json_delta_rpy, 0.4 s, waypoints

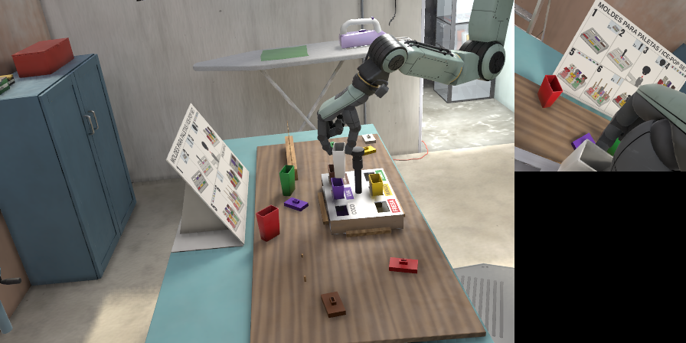R 436 373 202, 0 -1 -100, 98 17 0, 13, tips 19 33 148, 21 76 150, 9 54 76, -13 52 68. Base. Camera 102 1487 724, 41 -80 -44, -91 -40 -12

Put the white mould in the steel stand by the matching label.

{"arm": {"position": {"x": -16.9, "y": 57.4, "z": -42.4}, "rotation": {"roll": 0.6, "pitch": 0.2, "yaw": 12.0}, "grip": 0.00, "thumb": {"thumb_x": 1.2, "thumb_y": 13.9, "thumb_z": -3.9}, "index": {"index_x": 1.9, "index_y": -13.1, "index_z": -4.0}, "middle": {"middle_x": -0.1, "middle_y": 0.2, "middle_z": 0.5}, "ring": {"ring_x": 0.0, "ring_y": 0.1, "ring_z": 0.0}}}
